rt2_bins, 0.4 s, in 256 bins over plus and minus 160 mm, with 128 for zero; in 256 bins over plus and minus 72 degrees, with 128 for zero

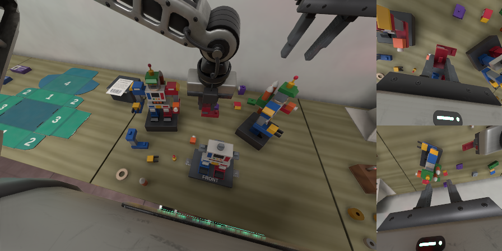R 434 -150 332, 21 0 -98, 1 100 0, 37. L 404 20 168, 21 2 -98, 10 -100 0, 25. Base. Head 12 54. Camera 112 15 457, 58 12 -81, 21 -98 0

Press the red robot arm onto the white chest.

0 128 128 128 128 128 128 170 106 111 139 128 128 99 253 128 128 128 128 128
